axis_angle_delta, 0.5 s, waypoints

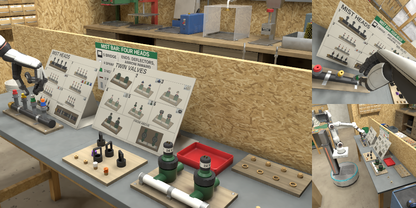R 522 143 150, 1 -3 -100, 99 -16 1, 15, tips 21 48 177, 34 85 178, 9 85 178, -14 57 94, -31 56 84. Base. Camera 95 -1225 581, 59 73 -35, 77 -63 0

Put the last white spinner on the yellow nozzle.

position: 0.1 -10.8 2.4; rotation: 0.05 0.00 -1.00 2.5; gripper: 1.5; thumb: 0.0 0.0 0.0; index: 0.0 0.0 0.0; middle: 0.0 0.0 0.0; little: 0.1 -0.1 0.1
base: 0.0 0.0 0.0
